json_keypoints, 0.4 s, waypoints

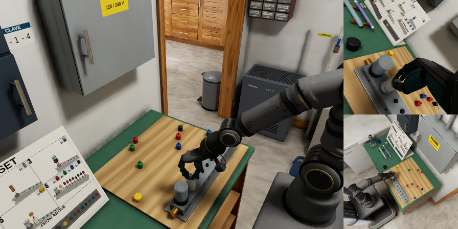R 399 122 939, 0 0 -100, 96 26 0, 11, tips 12 29 104, 18 52 106, 3 53 105. Base. Camera 113 639 1579, 47 -68 -57, -83 -55 -2
{"arm": {"points": [399.1, 121.8, 1058.6, 383.7, 118.1, 938.6, 414.0, 126.3, 938.6], "thumb": [12.0, 28.8, 103.6], "index": [18.5, 52.3, 105.6], "middle": [3.4, 53.4, 104.5]}, "base": [0.0, 0.0, 0.000]}

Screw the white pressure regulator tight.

{"arm": {"points": [399.9, 122.0, 1057.8, 390.0, 123.4, 937.8, 409.8, 120.5, 937.8], "thumb": [13.2, 33.7, 102.6], "index": [17.6, 46.2, 103.8], "middle": [3.4, 53.2, 104.5]}, "base": [0.1, -0.1, 0.000]}
